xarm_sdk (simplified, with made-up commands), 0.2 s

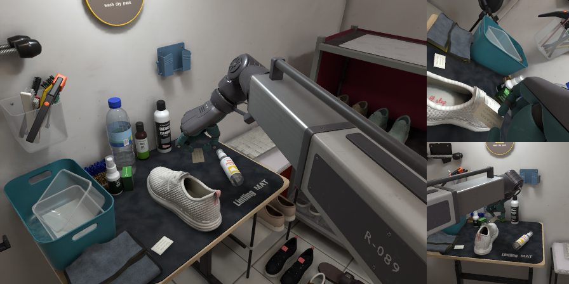R 685 299 837, 16 4 -99, -25 97 0, 4, tips 18 29 104, 18 65 105, 7 33 73, -8 29 67, -17 31 59. Camera 36 264 1283, 84 -1 -54, 0 -100 2
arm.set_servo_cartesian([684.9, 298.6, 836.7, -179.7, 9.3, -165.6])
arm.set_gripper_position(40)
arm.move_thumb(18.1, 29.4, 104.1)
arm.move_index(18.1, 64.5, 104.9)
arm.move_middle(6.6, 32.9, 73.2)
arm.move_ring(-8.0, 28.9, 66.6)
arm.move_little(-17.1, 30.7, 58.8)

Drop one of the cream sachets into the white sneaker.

arm.set_servo_cartesian([644.5, 301.4, 835.4, -179.7, 10.4, -150.6])
arm.set_gripper_position(0)
arm.move_thumb(18.1, 31.8, 103.0)
arm.move_index(18.8, 60.3, 103.2)
arm.move_middle(6.6, 33.0, 73.2)
arm.move_ring(-8.2, 28.9, 64.8)
arm.move_little(-15.9, 31.0, 60.4)
